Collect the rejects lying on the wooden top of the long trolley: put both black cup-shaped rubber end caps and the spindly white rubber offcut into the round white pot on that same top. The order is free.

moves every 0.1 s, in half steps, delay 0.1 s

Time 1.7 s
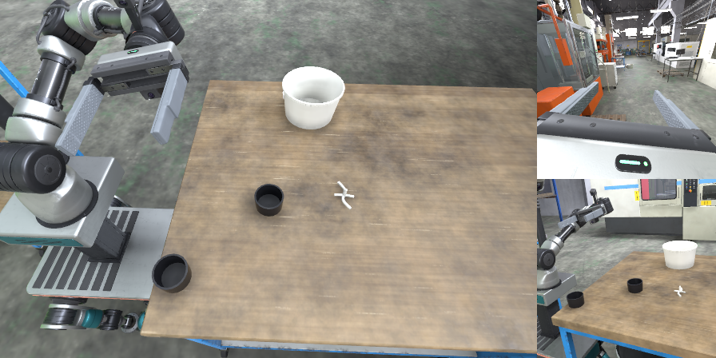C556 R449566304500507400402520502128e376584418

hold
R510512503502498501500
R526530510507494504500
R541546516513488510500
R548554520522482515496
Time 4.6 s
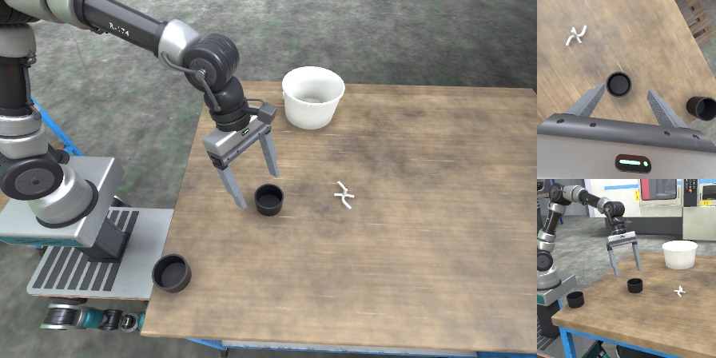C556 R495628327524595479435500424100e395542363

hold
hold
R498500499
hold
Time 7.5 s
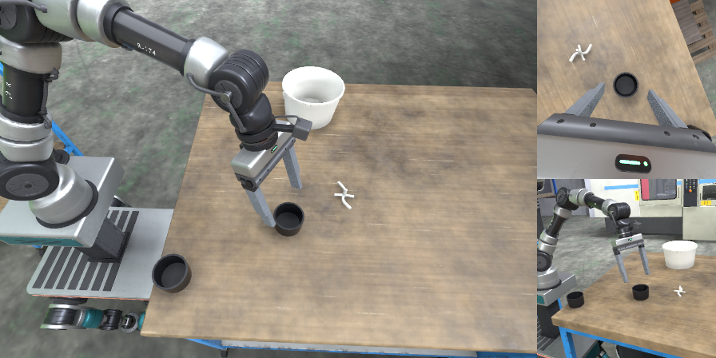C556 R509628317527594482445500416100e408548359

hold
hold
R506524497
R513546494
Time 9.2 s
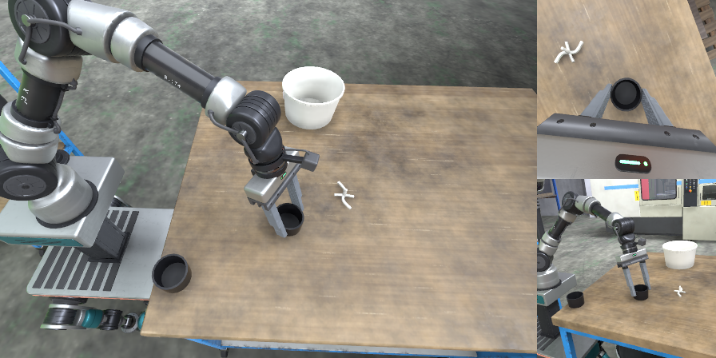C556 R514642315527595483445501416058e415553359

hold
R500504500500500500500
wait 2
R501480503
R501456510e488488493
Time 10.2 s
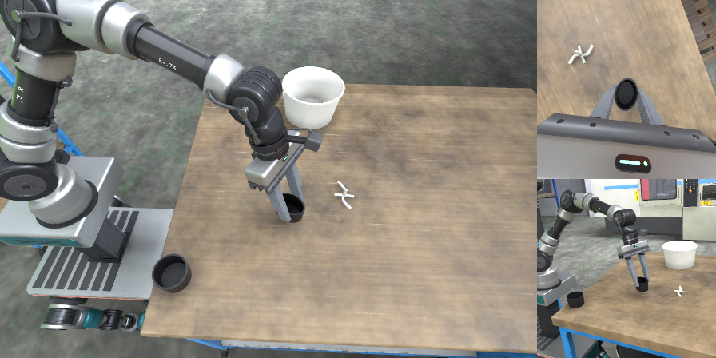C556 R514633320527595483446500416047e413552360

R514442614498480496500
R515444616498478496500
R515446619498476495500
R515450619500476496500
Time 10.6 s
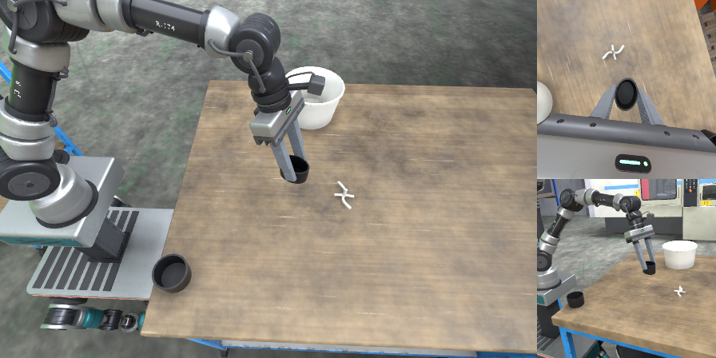C556 R517620343531594485457500410047e407550366

R516456622500476496500e494504519
R517462624499476497500e502514529
R518470627500476496500e505522540
R518476627500476496500e509526542
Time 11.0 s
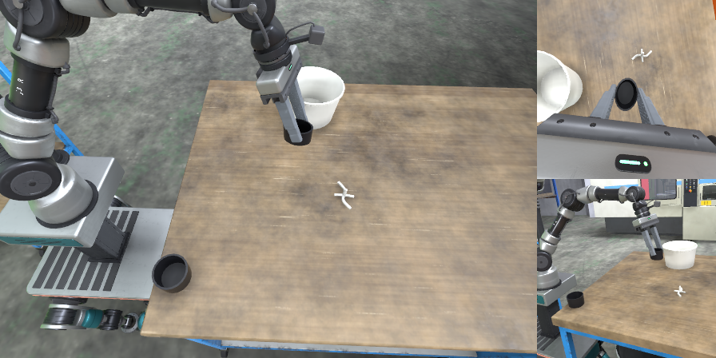C556 R520613362535593489470501405047e407551370

R517482629498478495500e512526536
R517486629498478495500
R516494631498476495500
R517498629500476496500e524546539
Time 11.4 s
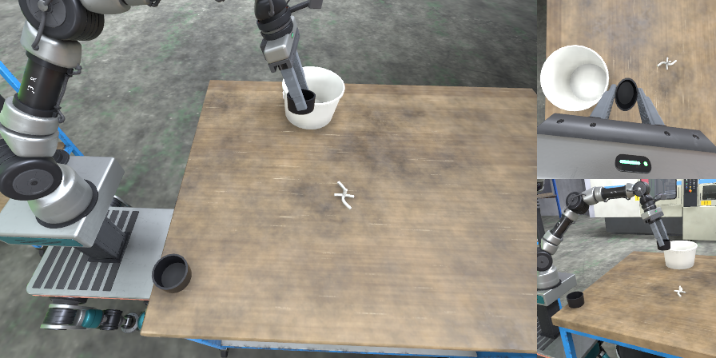C556 R523609385539592494483500401047e409556377

R516500626500478496500
R514500618499482497500
R511500594
R508500567501494498500
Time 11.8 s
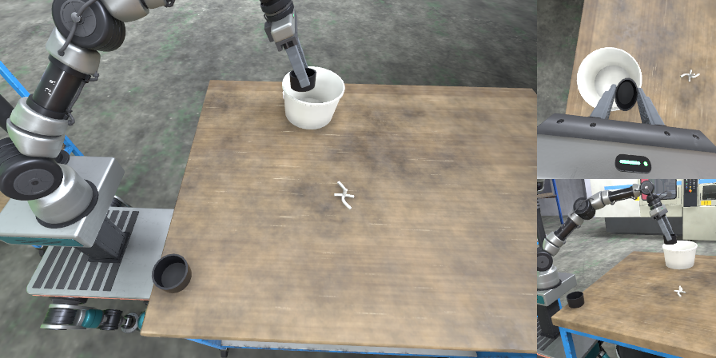C556 R525609410542591499498500400047e416568384

R507500536e522532510
R502500517
hold
hold
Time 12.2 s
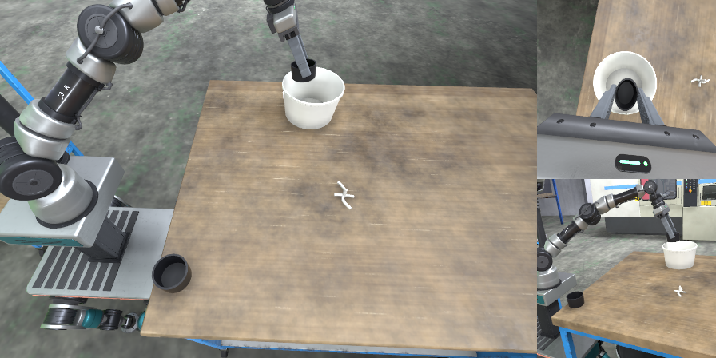C556 R526609416542591500499500400047e419572385

hold
R503520499500500504500
R503544499500500509500
R505568498501500514500
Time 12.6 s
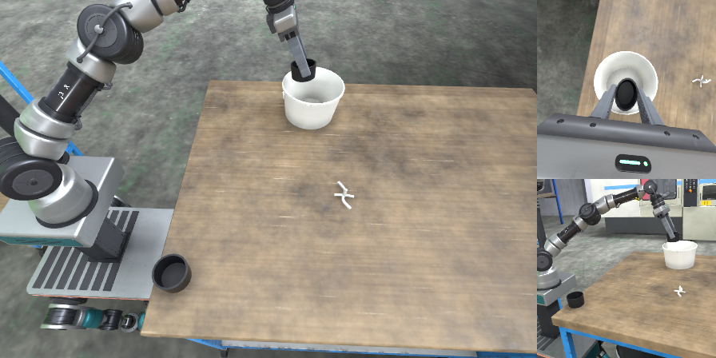C556 R526611416541591500499500400047e420574385

R503580499503500515500
R503584499505500516500
R502586501505500516500
R500582500501500514500
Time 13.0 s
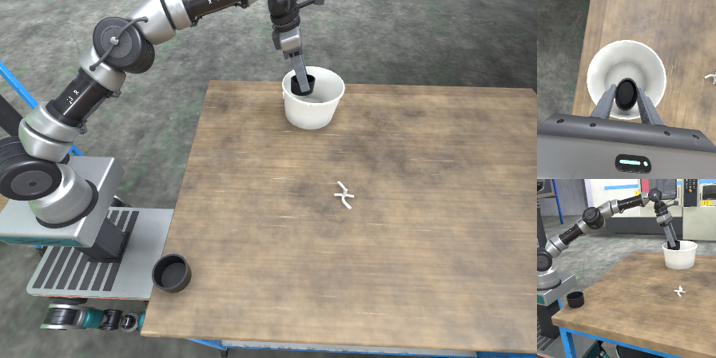C556 R527623416533594501499501400047e424578385

R498576499500500512500
R495558502500500509500
R496542500499500506500
R497528498497500505500
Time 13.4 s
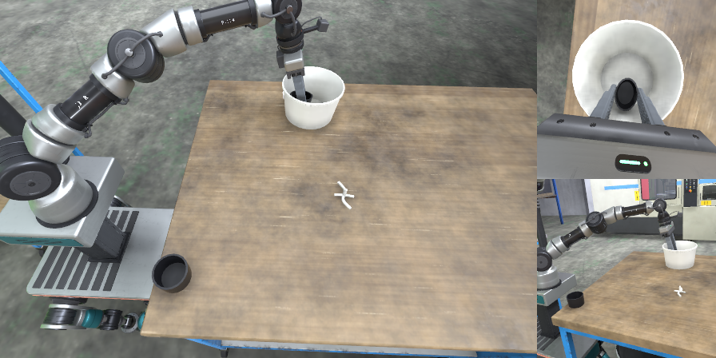C556 R527638416525597502499502400047e428584385

R497524498497500505534
hold
hold
hold
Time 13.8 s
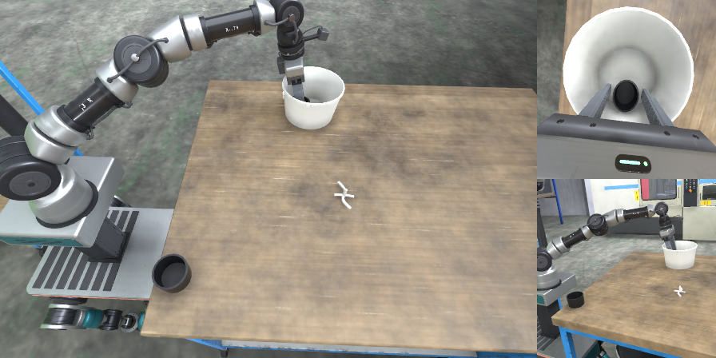C556 R526641416523597500499500400081e429587385

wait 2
R506484501503500495500
R513462501505500487500
R519426499507500483500
R522400494507500483500
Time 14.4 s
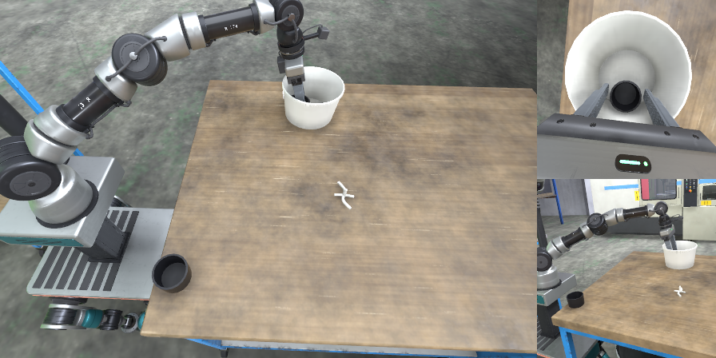C556 R527639416525597502499502400081e427584385

R512390475505504487500
R494398450501510494500
R466422423496520502500
R447454403491528511500
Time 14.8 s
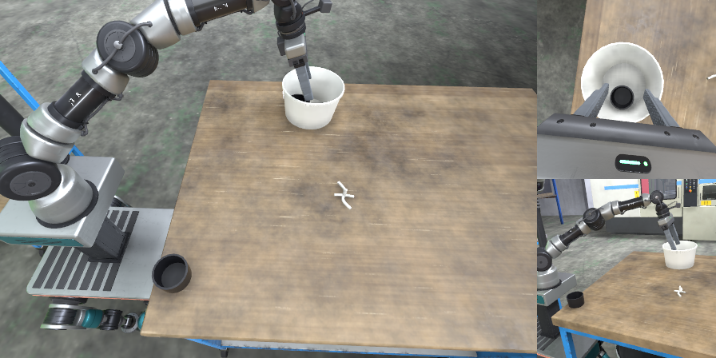C556 R529621412533594504497505400081e425577382

R434482394490536513500
R427498390490540513503
R425508389492540507500
R426510387492540502500
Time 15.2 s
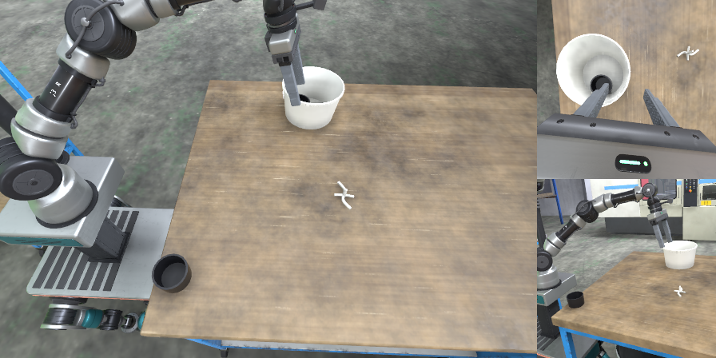C556 R517615392526596492474499403084e412564384

R426512387492542498500
R426510387493542496504
R427512390493542496500
R427512390493542496500
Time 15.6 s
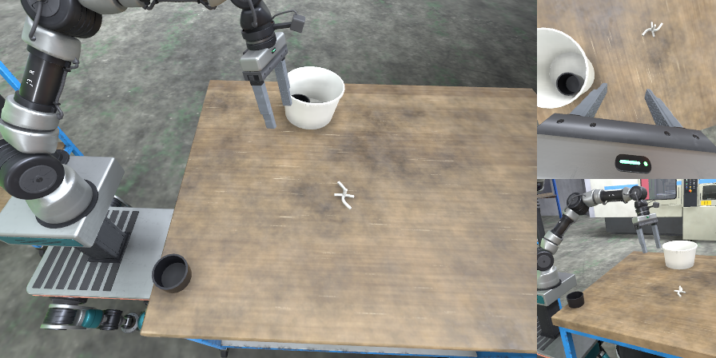C556 R506617374525595483454497411088e401556385

R427512390493542496500e445478508
R427510390494540494505e450482506
R426510391494540494500
R426510391493540496500
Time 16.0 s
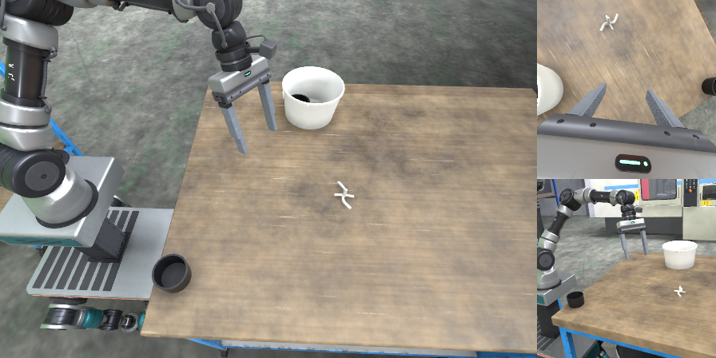C556 R493619354522594474433496426093e390551385

R426510391493542496500
R426510391493542496504e477498508
R426510391495542497500e483502509
R426510391495540497500e491504511
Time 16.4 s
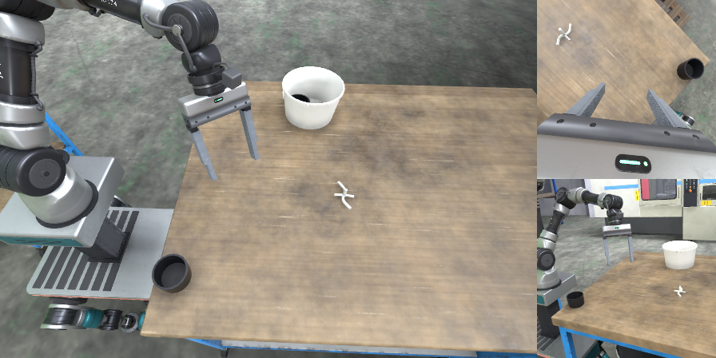C556 R480621335518592466416496446097e383549386

R426510391495540497500e497504510
R424510390494540494500e502506508
R426512391494542494500e510508506
R428514392493540496503e518506501
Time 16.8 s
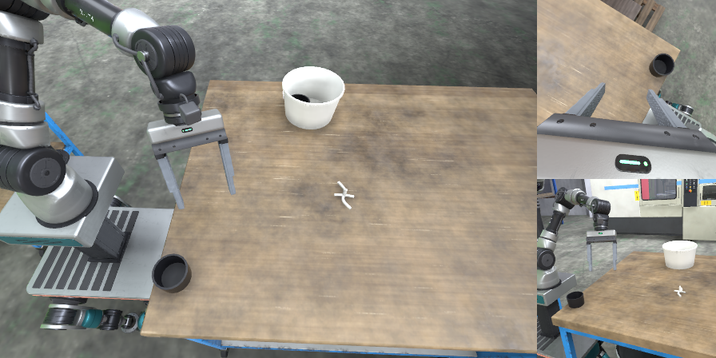C556 R464623313510591460404498471097e382550387

R432518397495534497500e523502492
R437524404497524498500e522498485
R454526423497514498500
R472526447498508499500
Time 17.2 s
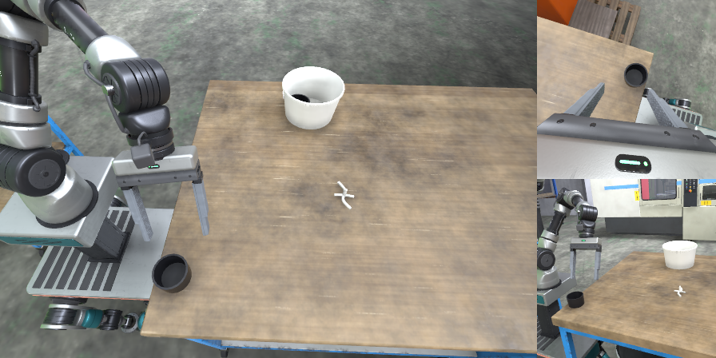C556 R454626297504590456401500490100e385550386

R488518473
hold
R499502497
hold
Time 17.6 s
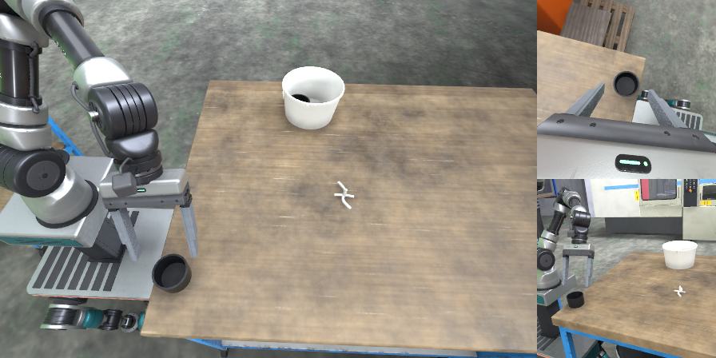C556 R450630289503590456400500493100e387549383

hold
R500520491
R502542480
R501558473e532502484
R501558473
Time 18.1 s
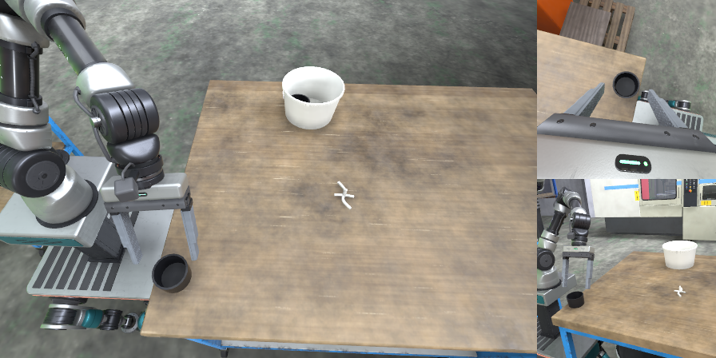C556 R450633288503589455400500493100e389549382

R501548478
R503536483
R500522491
hold
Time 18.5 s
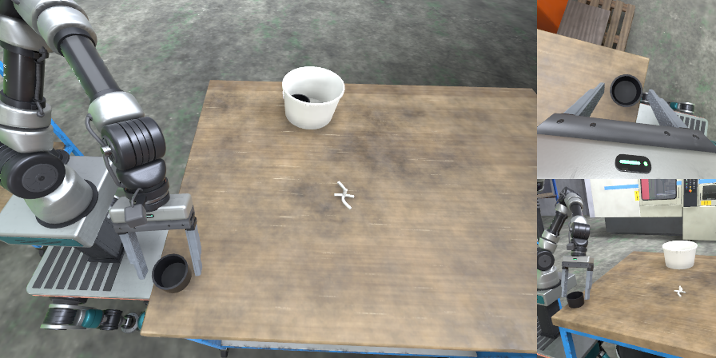C556 R451642284503590456400500493100e394549379

hold
hold
R501498498500500500460
R501500498500500500460
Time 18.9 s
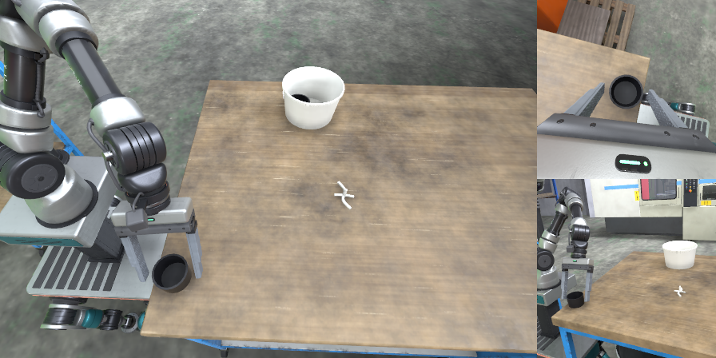C556 R451643283503589455400500493100e395549378

R500500500500500500460
hold
hold
R500502500
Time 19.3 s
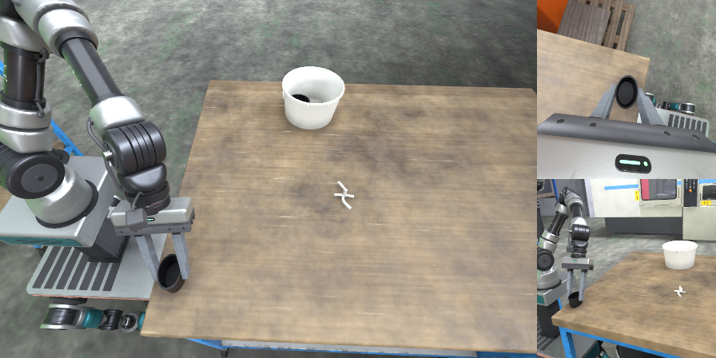C556 R451643283503589455400500493047e395549378

hold
hold
R502478504
R507456511
R525436537e481506526
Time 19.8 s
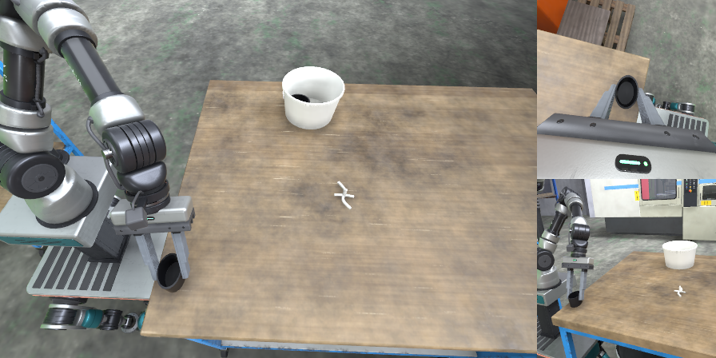C556 R451639284503589455400500493047e393549379

R541434565500496500500e481514538
R560442589497490501500
R568452599498480499500
R573458603498470499500
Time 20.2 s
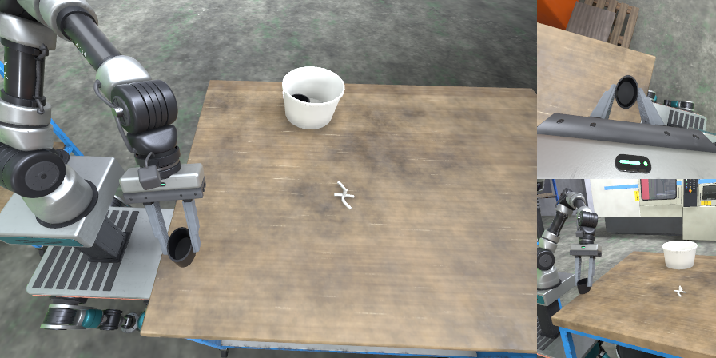C556 R459630295505589455401500489047e391551384

R573460606499462497500e462498515
R575460607499458497500
R574462609498458496500
R575462607498458496500
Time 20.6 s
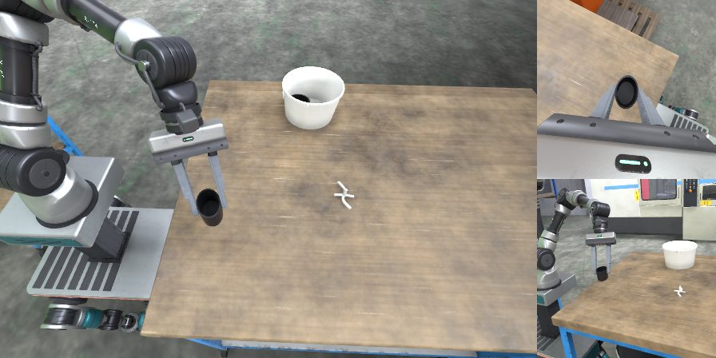C556 R472622314516589456406501467047e384551387

R574462609498456496500e484494500
R576464610499456497500e492494498
R577468611499456497500e500496496
R577474611499456497500e506498494
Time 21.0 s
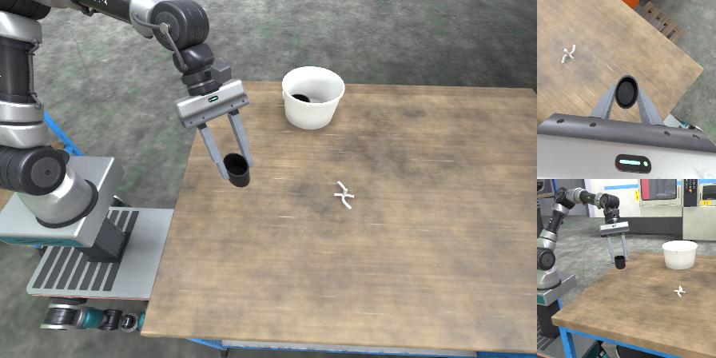C556 R487615336530587462420502440047e381550387

R577478612498456496500
R576482614498456496500
R575484616498456496500
R576488614499456497500
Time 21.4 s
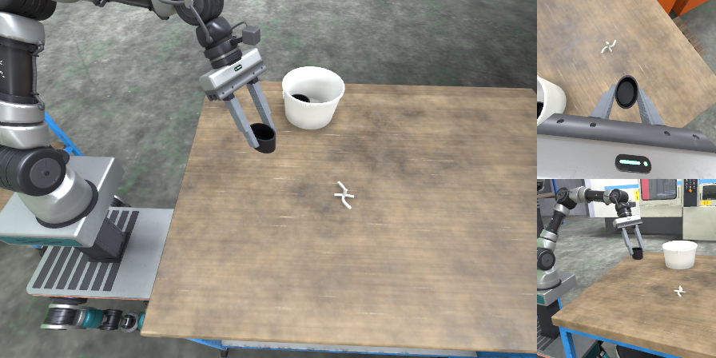C556 R499612354540586469436502423047e383550387

R577490615499456497500
R577492615499456497500
R576494617498456495500
R575496616498456495500
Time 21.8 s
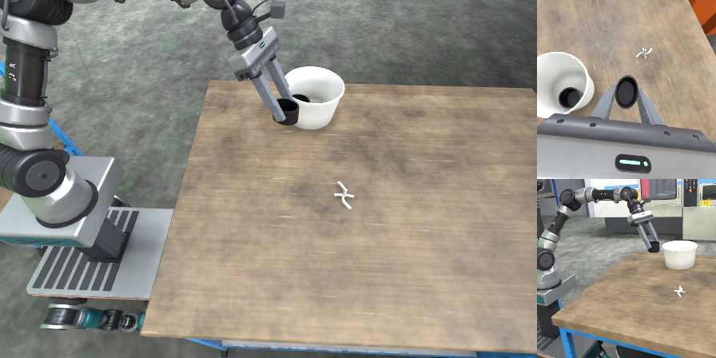C556 R513610375548586480459501409048e390552387

R574498618498456496500
R575498616499456497500
R575500616499458497500
R573498610500464496500
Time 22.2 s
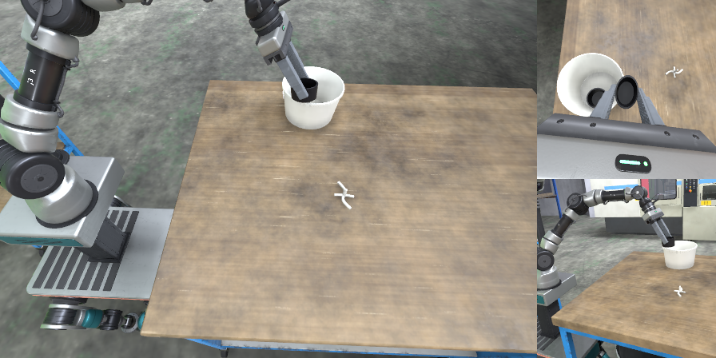C556 R528610399553584494488500401048e404560387

R567498605499472497500
R556500584501482498500
R541502562501490498500
R522502533
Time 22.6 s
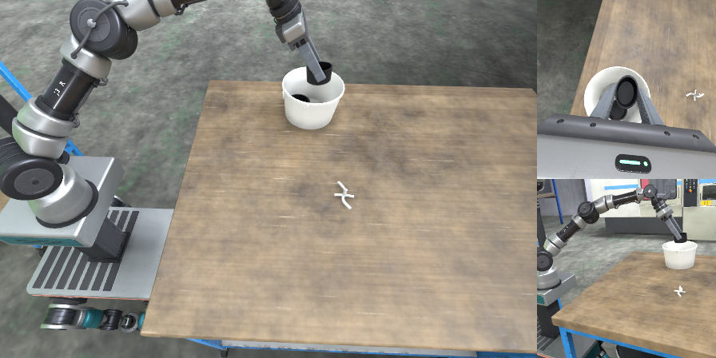C556 R538610414554584500501500400047e419573386

hold
hold
hold
R505518498501500503500
R512540500500500504500
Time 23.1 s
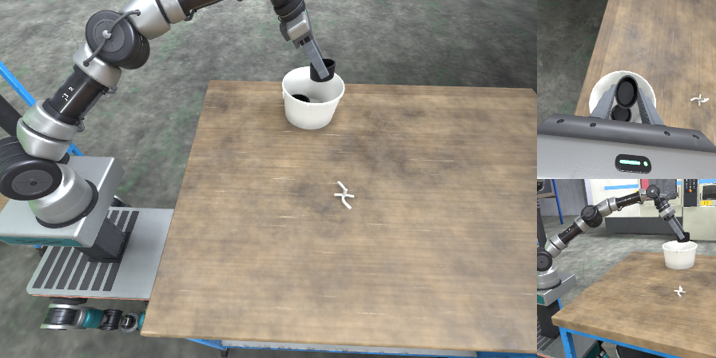C556 R539610416555584501502500400047e421575385

R518564501501500507500
R520576502501500507500
R518580501503500506500
R517580498503500506500
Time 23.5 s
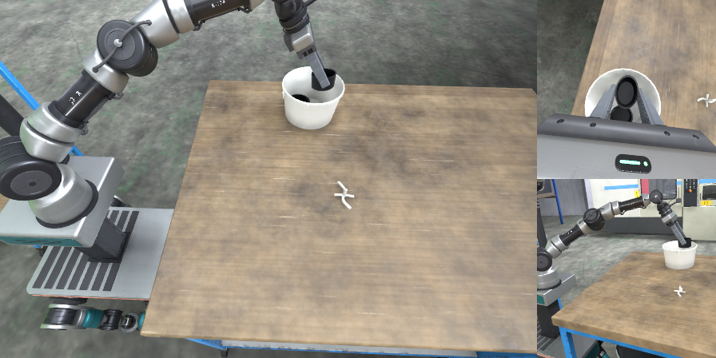C556 R542621417551586501502500400047e426581385

R512580500501500507500
R506576501500498509500
R500562500
R498546499500500504500
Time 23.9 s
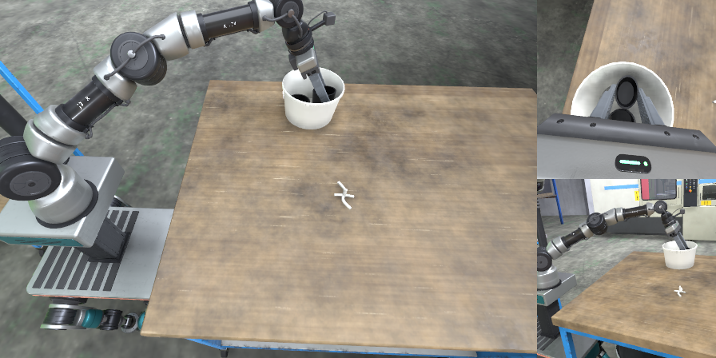C556 R544635417547588502503501400047e429587385

R496534500498500503500
R497528501498500503533
R498516499
hold
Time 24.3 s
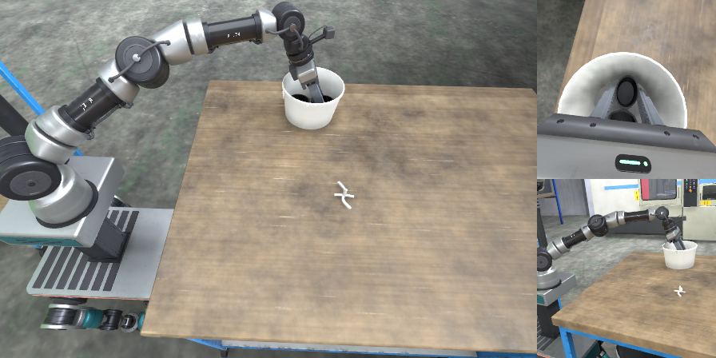C556 R543641416545589501503500400054e429588386

hold
hold
hold
R497478501
R493454501
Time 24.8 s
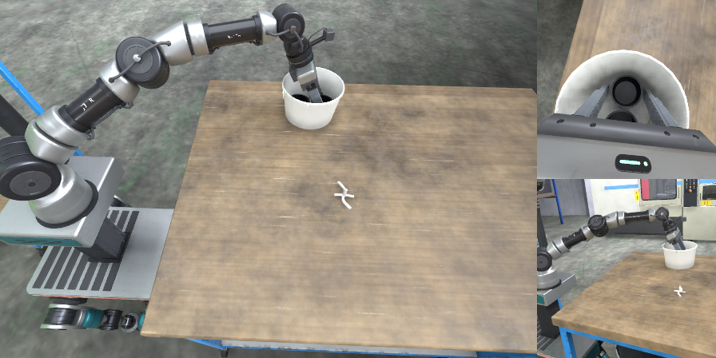C556 R543642416545589501503500400080e429588386

R489420499502500497500
R487400490503502495500
R486392472503504495500
R486398448501508498500
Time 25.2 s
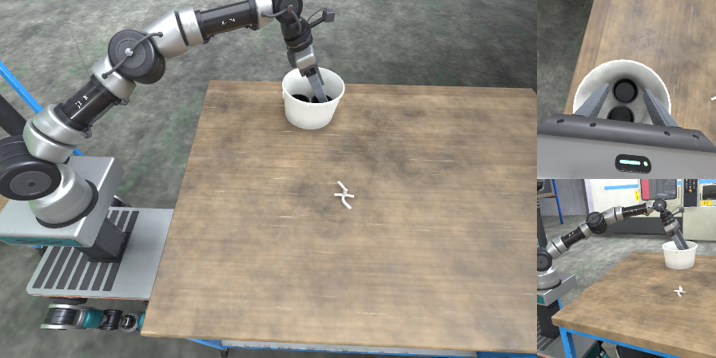C556 R541627415547588502502501400080e427584385

R487418417499512502500
R491442394498518508500
R493468379499520511500
R496486373500520509503
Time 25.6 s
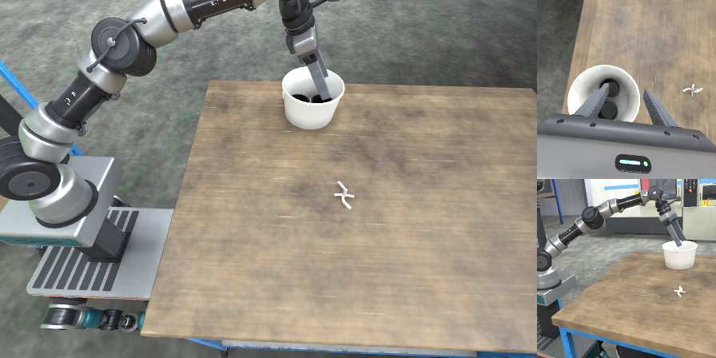C556 R539613398544590497492501400080e426575378

R497496372499520506500
R497498372500522504500
R500500371500522504500
R500502371500522504500
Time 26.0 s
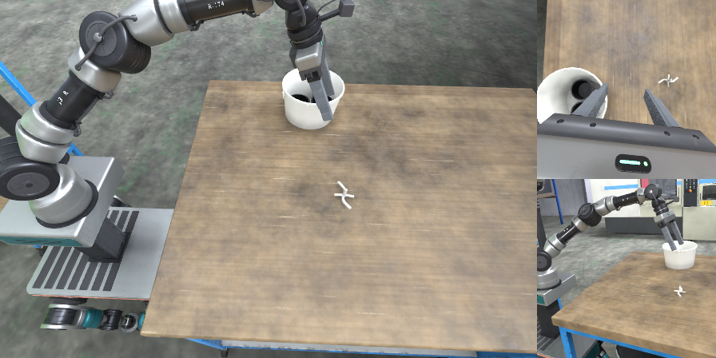C556 R539612378541591493481501402083e425571375

R500504374500520504500e507484460
R502512375500520504500e512490459
R509526379501520503500e519500458
R514542386501520503500
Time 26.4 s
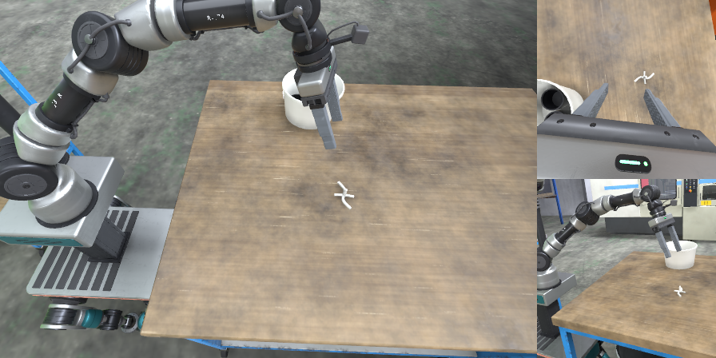C556 R539614352537592488467501405083e427568366

R523564407501520503500
R527576432501516503500
R524572461499510502500
R519558479499506502500
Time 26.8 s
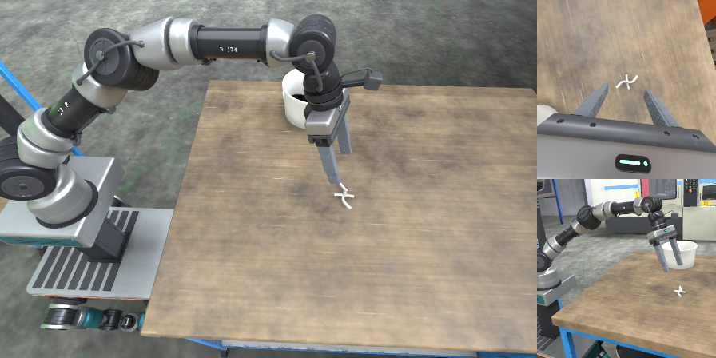C556 R543625339534593485458501409083e432572362

R512534491
hold
hold
hold
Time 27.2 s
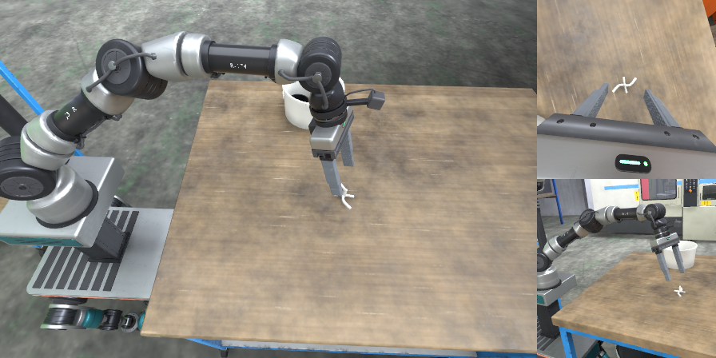C556 R545631337533593484457500410083e435576361

hold
hold
R506522497500500500480
R516544493500500500460
R521562491500500500464
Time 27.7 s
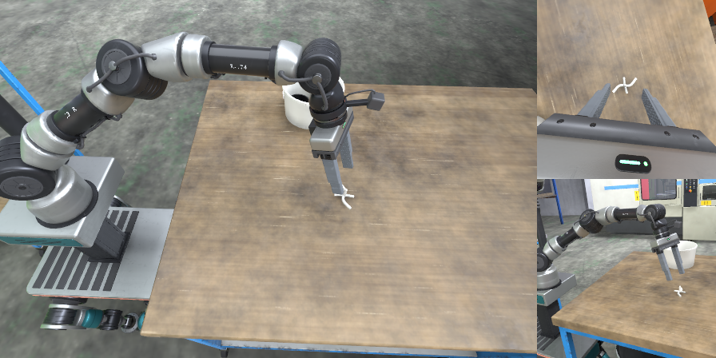C556 R546634337533593484457500410051e436578361

R524560490500500500484
R518550492
R516538493
hold
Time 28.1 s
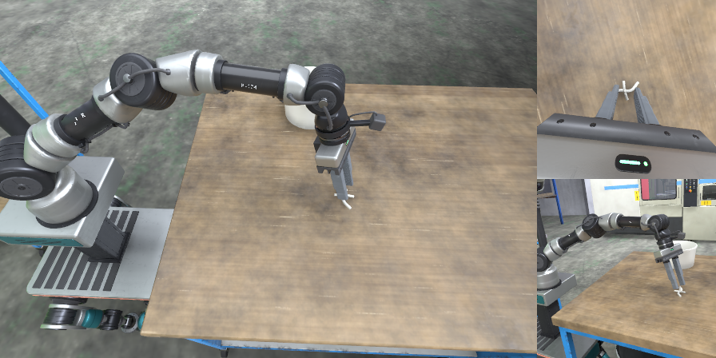C556 R550644335533593484457500410035e439583360

R503508499
R500502500
hold
hold
R500500500500500500471
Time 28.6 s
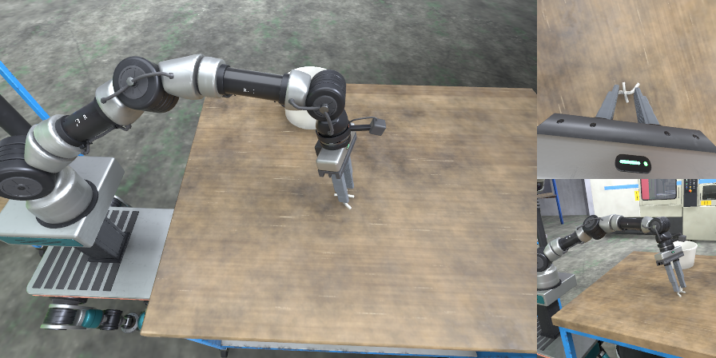C556 R550645335533593484457500410035e440584360

hold
hold
hold
R500500500500500500497
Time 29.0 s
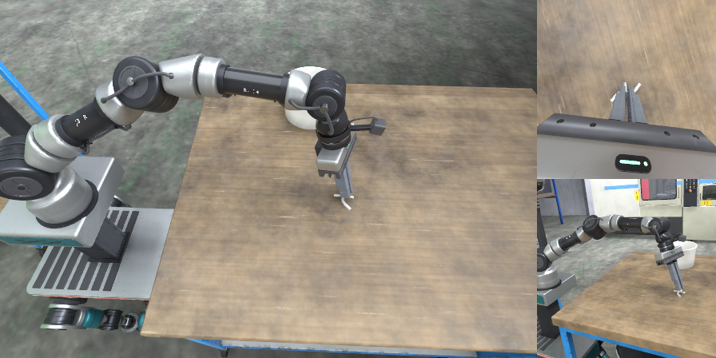C556 R550645335533593484457500410006e440584360

hold
hold
R500500500500500500506
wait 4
R499480502
R498456508
R495432529499498497500
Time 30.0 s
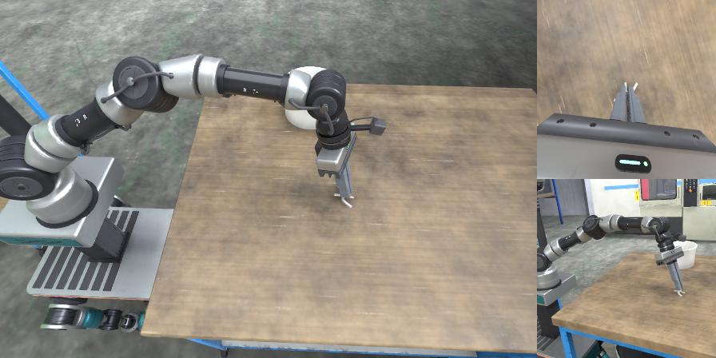C556 R550644335533593484457500410005e440584359

R488420553499494497500
R483418578499490497500
R480422592499486497500
R479430598499482497500
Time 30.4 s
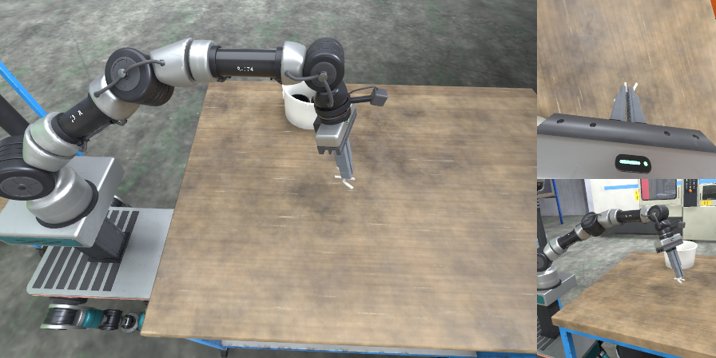C556 R548629345536592485460500408005e436578363

R478432603498480495500
R479438605498480495500
R477444609500480496500
R477454613500480496500
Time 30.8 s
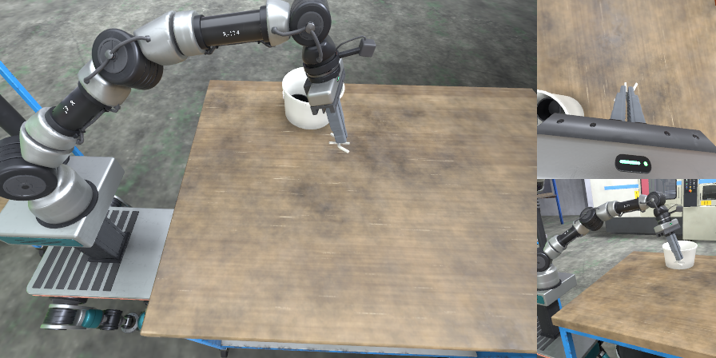C556 R544617364540591489472500404005e430574369

R476462615500480496500
R474472619498480495500
R474480619498480495500
R473492620498480495500
